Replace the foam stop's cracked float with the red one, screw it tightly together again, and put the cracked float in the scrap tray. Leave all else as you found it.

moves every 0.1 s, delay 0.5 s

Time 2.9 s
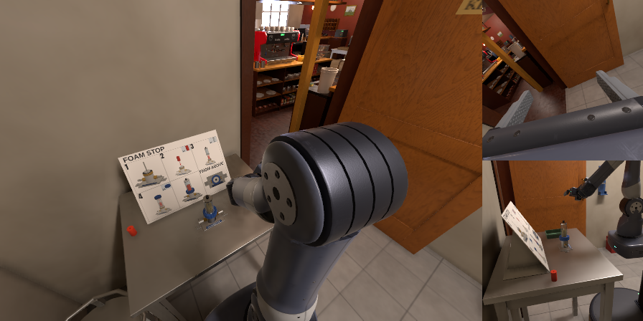C538 R544608368576525560555525420110e518531280

hold
R501502500
R501508500e500508500
R500516500e500517499
R500522500e500522500
R500525500e498522504
R501525500e498521504
R500522500e500521501
R500520500e500521499
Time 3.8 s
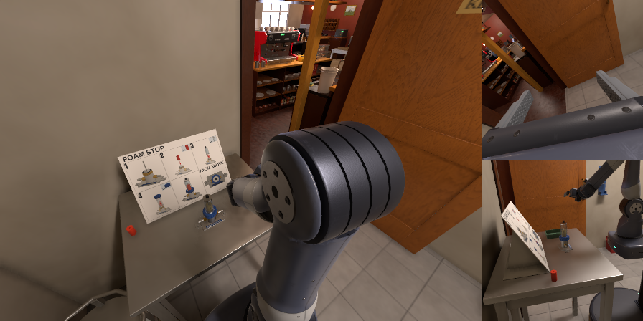C538 R544609368576525560555525420110e518529281

R500521500e500521500
R501521500e500521500
R501520500e500521499
R501516500e502521495
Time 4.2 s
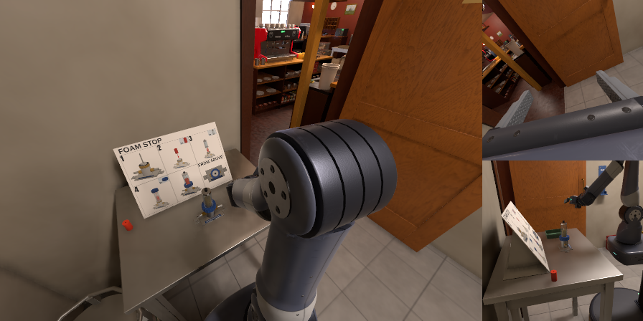C538 R544610368576525560555525420110e517530282

R500509500e503515493
hold
hold
hold
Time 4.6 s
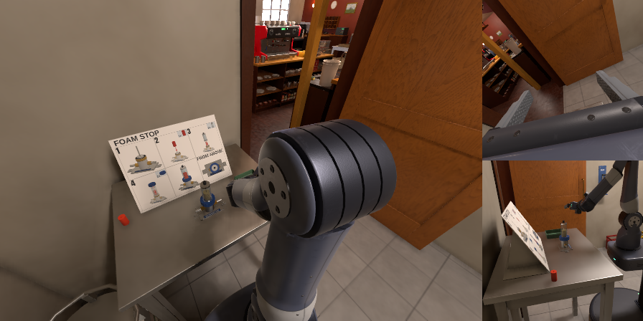C538 R544610368576525560555525420110e517530282

hold
hold
R496501495498499500500
R489501490496497499500
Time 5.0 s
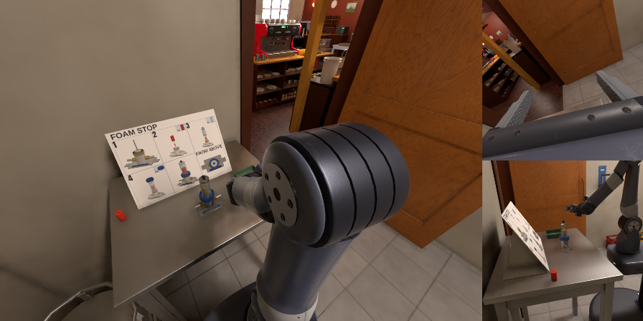C538 R544608368576525560555525420110e518531280

R479502481493494498500
R471503474490492497500
R464504470488490496500
R459505469486489496471
R454506472487488498500
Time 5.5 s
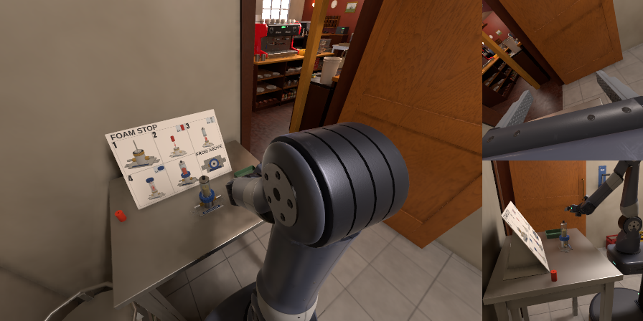C538 R543609367576526560555524420110e518531279

R451507477488486501500
R448507481489485504500
R446507484490484505500
R445507488491483506500
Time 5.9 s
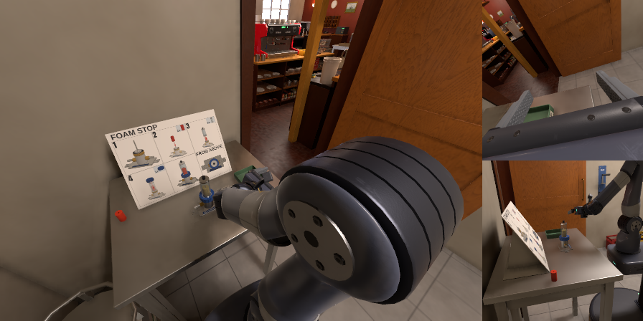C538 R531610357570531565565511425110e522530271

R444508491490483507500
R444508497490483506500
R443507503490484505500
R448507511491485504500
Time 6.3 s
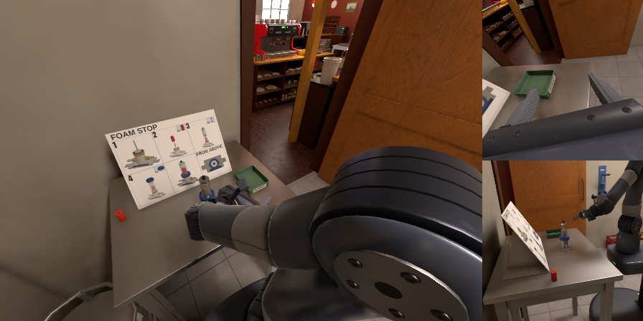C538 R510612347556543571579499439082e527531268

R455506517492486503500
R470504516494490502500
R482502511496494502500
R492501505
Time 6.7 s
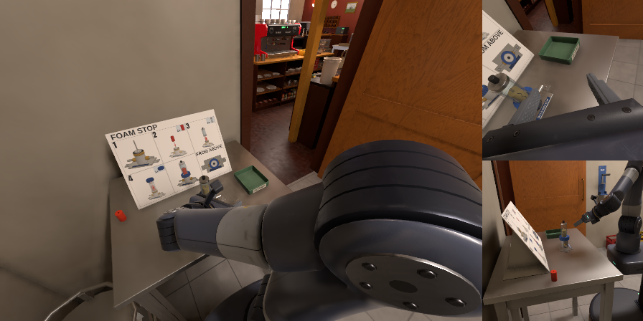C538 R486616343533557575592499460081e526530270

hold
hold
hold
hold
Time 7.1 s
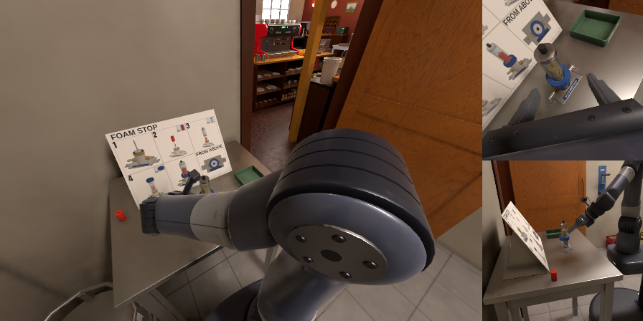C538 R467618349517567573598499479081e518530274

hold
R501499501
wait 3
R501503503501503500500
R501506507501507500500
R501512513501513500500
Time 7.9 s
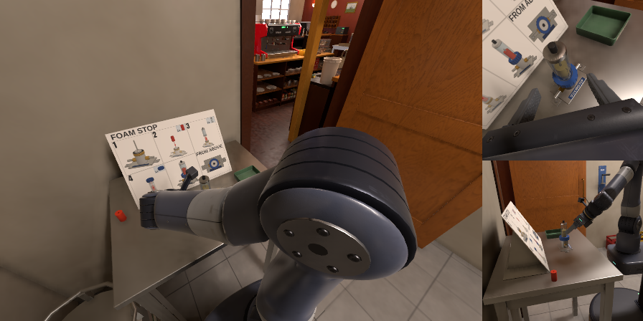C538 R465618350514568572598500481081e517530275

R503517518501520500500
R507521521500527500500
R510521520500532500500
R511517515500535500500
R510512508500537499500
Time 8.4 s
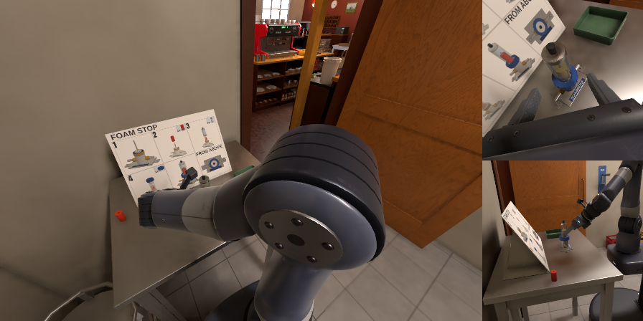C538 R465620352519567572596500474081e514531277

R507506501500536499500
R504503498500534500500
R502501498501529500500
R502501498500523500500
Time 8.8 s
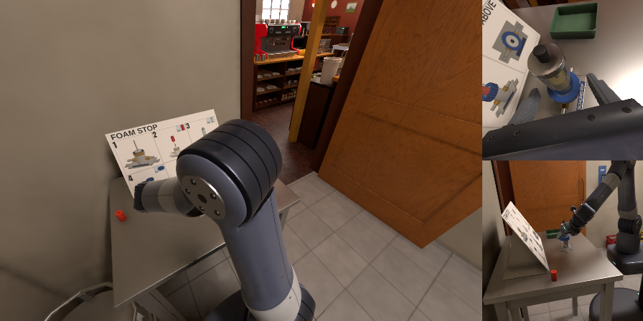C538 R468629361548567557577500436081e496535289

R501500498500516500500
R501500499500509500500
R501500499500504500500
hold
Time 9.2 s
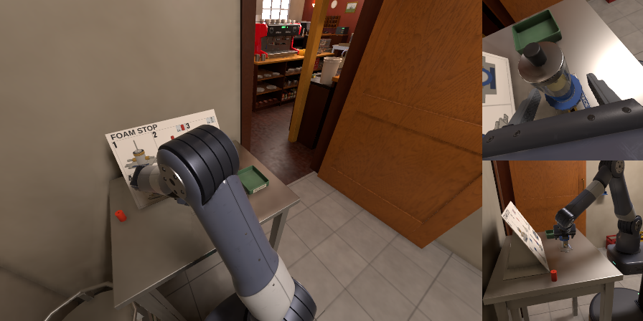C538 R471632361570567525533500406081e484543302

hold
R501499500500500500481
R502499499500499500460
R502499500500493501460
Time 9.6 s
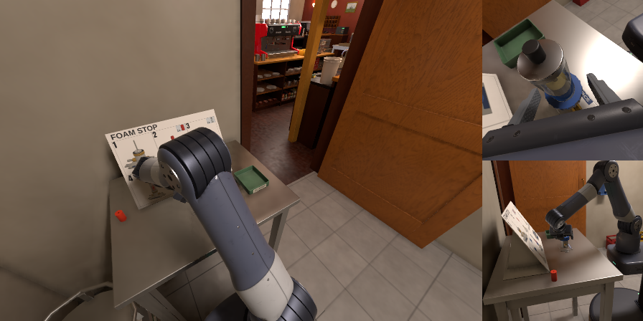C538 R471632361574567510513500401081e481548307

R501499501500484501460
R501499502500470500460
R500499503500459500490
R498499503500453500490
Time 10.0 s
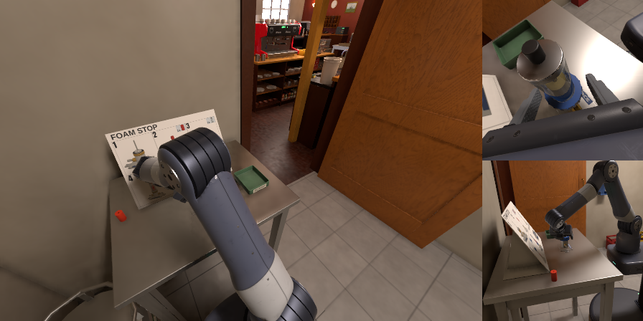C538 R471632361574567509512500401073e480548308

R497499503499451500490
R496499503499450500490
R496499502499449500500
R496499502499450500500
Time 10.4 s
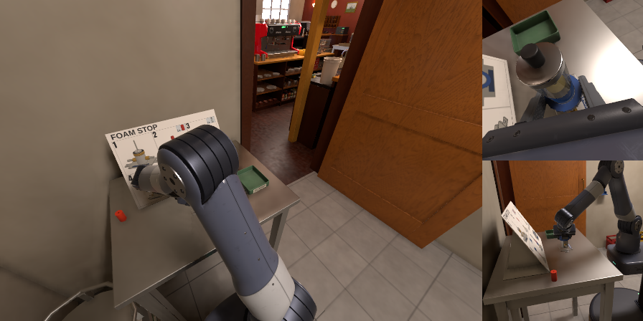C538 R471632362567567533544500410054e484544302

R496499501499451500500
R496499500499452500500
R496499499500453500500
R496499498500453500500
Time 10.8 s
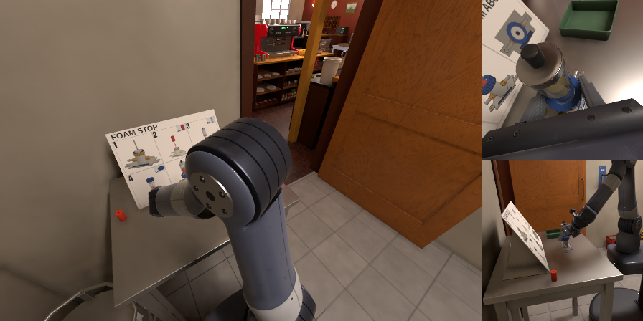C538 R469632364527567569593500463054e499534289

R496499498500452500500
R497499497500452500500
R497499497500451500500
R498499496500451501500
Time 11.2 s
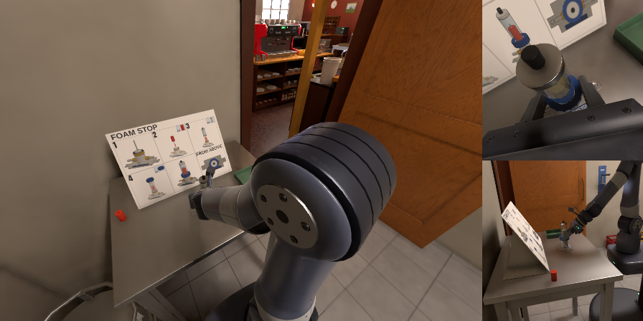C538 R467632364473567569593500536054e516531279

R499499496500450501500
R500499496500450501500
R501499496500451501500
R501499496500452501500
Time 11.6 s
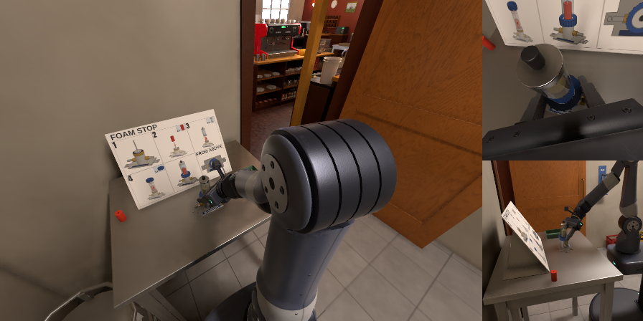C538 R465632361434567534546499589054e518531283

R502499497500454501500
R502499498500464501500
R501499499500475500500
R501500500500487500500
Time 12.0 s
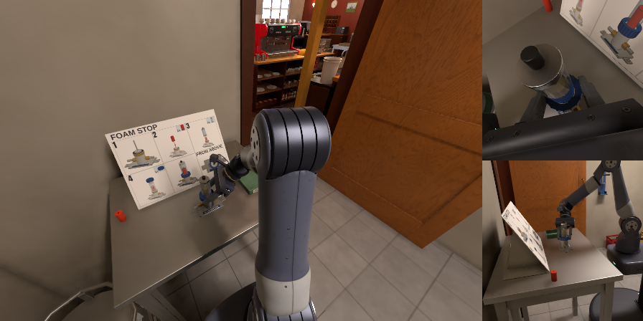C538 R465632359429568479472500596054e516536305

hold
hold
R500499501500508500516
R500499502499517501500
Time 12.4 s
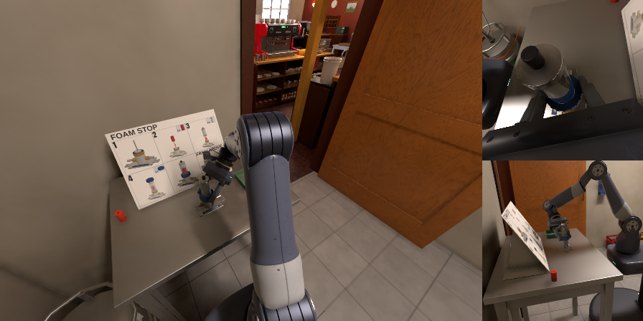C538 R466632358454568443422500563054e510545322

R499499502499529501500
R498500503500541500500
R498499503501547499500
R499499504500549500500
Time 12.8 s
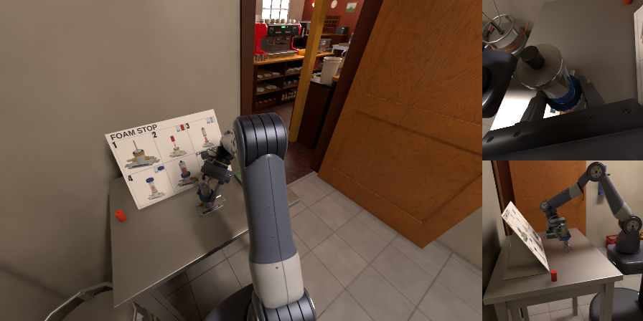C538 R467632358457568440418500558054e508547324

R500499504500550500500
R500499504501549499500
R500499505501550499500
R502499505500549500500
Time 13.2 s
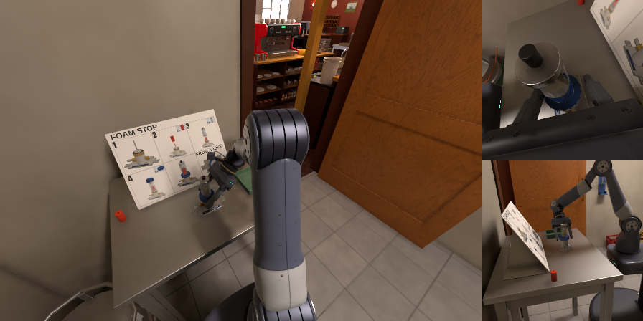C538 R466632359436567462448500586070e513541315

R503500504500547500500
R504500503501545499500
R505500503501545499500
R505499503500547499500
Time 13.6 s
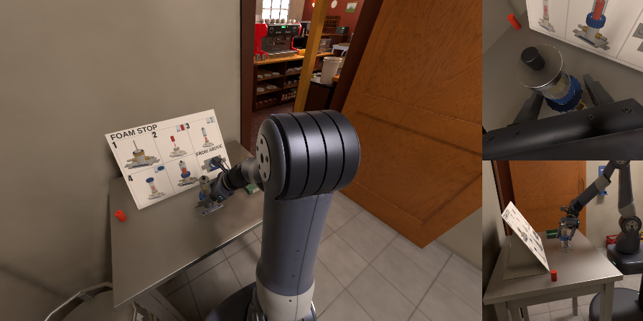C538 R465631361429567522529500596070e517533293

R505499503501548499500
R506500501500548499500
R505499500501550499500
R505500499501550499500
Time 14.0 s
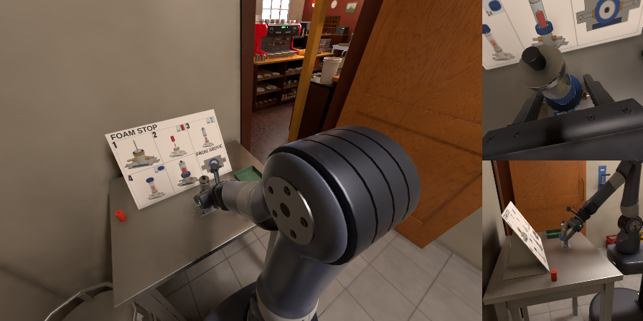C538 R466632363460567563584500554070e518530278

R505500499500550499500
R505500499500550500500
R504500498500549500500
R504500497500547499500
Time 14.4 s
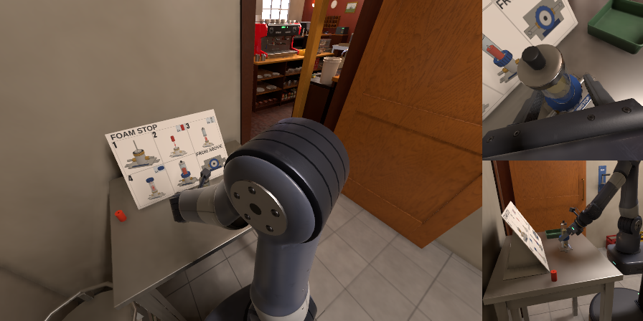C538 R468631363511567573599501484070e510531282

R503500498500538499500
R502499499500526499460
R502499499500510500460
R502499500500494500460
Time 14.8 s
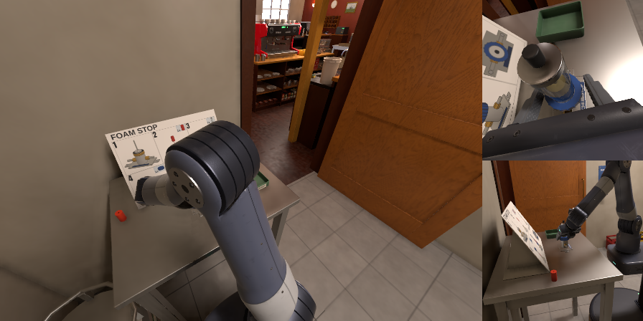C538 R470632362559567545561501421070e491538294

R501499502500478500460
R499499504500463500460
R498499505500454501490
R497499505500451501490
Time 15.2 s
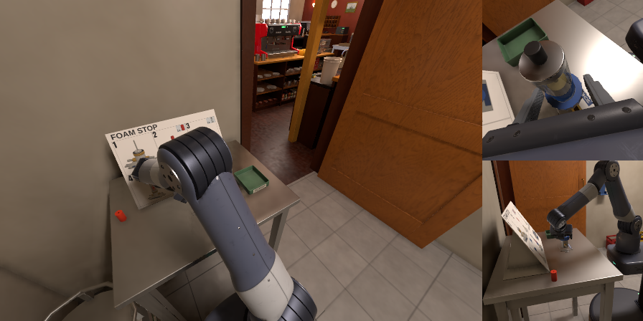C538 R471632361574567512516500401066e481547306

R497499504500451500490
R496499504500450501500
R496499503500451501500
R495499503500451501500
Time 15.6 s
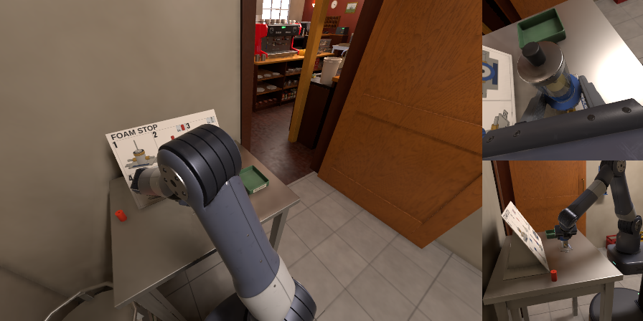C538 R471632362563567539553500415054e485543301

R495499502499452501500
R495499501499453501500
R495499500500453501500
R495499499500454501500
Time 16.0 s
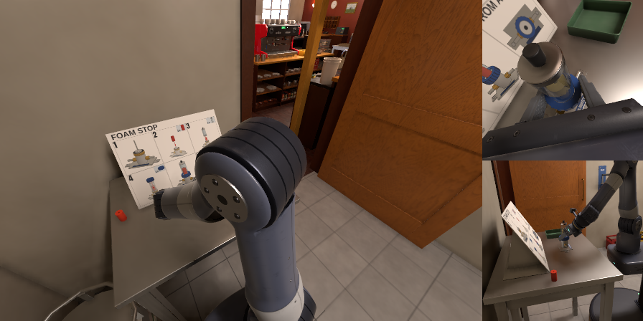C538 R469632364519567572597500475054e502533287

R496499498500454501500
R496499497499452501500
R497499497499452501500
R498499496500451501500
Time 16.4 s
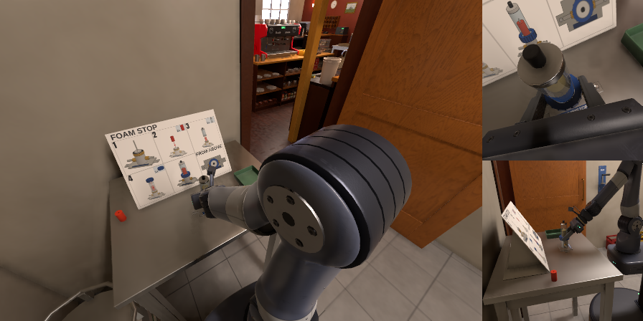C538 R466631363465567566588499547054e517530277

R499499496500451501500
R500499495500450501500
R501499496500452501500
R502499496499453501500
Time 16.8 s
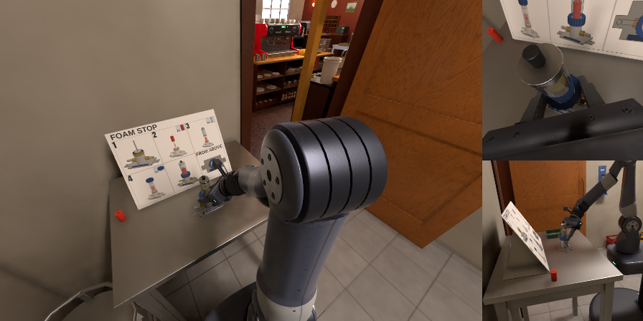C538 R466631361431567526534499594054e518531285

R502499497499460501500
R502499498499471500500
R501499498500483500500
R501499499
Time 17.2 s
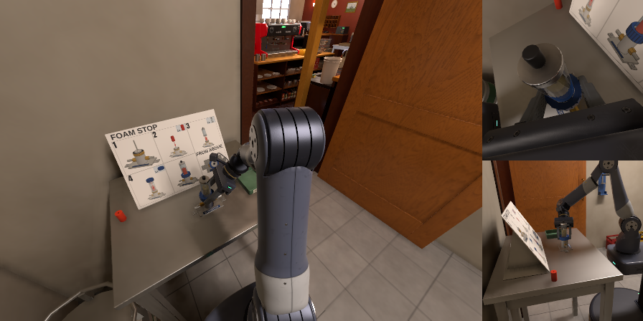C538 R466631359432567472461500592054e516538308

hold
hold
R501499499500500500500
hold
